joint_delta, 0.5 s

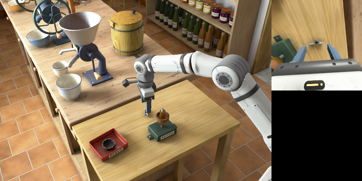R joints -6 42 70 0 68 -55, 710 69 57, 0 0 -100, 88 -48 0, 66. Torso joints 428. Camera 14 772 946, 57 -53 -63, -70 -71 -4

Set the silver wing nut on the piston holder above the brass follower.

R499515520500464501500
